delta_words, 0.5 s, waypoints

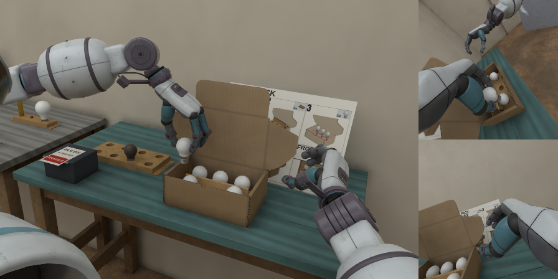R 229 389 783, -39 42 82, 69 -46 56, 60, tips 21 18 153, 30 98 155, 6 98 154. L -53 381 900, 5 99 13, -92 -1 39, 36, tips 21 -29 153, 34 -86 155, 9 -85 155. Base. Camera 561, 1 38 92, 100 -3 0

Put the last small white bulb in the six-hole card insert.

R right 0 close 1t500500500i500500500m500500500 L right 77 down 7 near 30 cw 1 tipright 1 close 15t501489498i499506499m500505499 B500500500
